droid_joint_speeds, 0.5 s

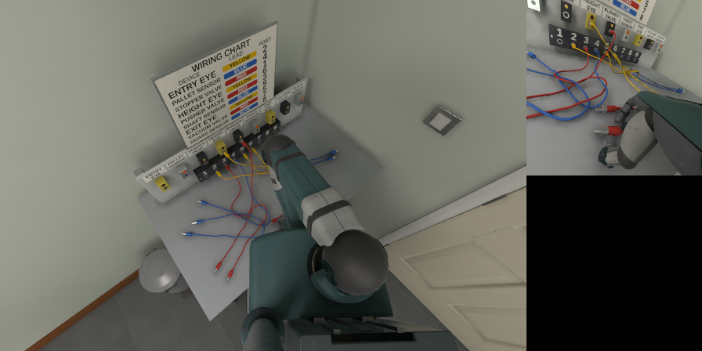R joints -21 98 139 -102 33, 241 103 2, 8 38 -92, 99 -9 5, 16, tips 17 25 107, 17 69 107, 6 43 75. Torso joints 859. Camera 5 172 941, 47 -1 -88, -2 -100 0

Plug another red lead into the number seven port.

[0.00, 0.03, -0.04, 0.02, 0.00, 0.83, 0.000, 0.000, 0.000, 0.000, 0.000, 0.000, 0.000, 0.000, 0.000, 0.000]
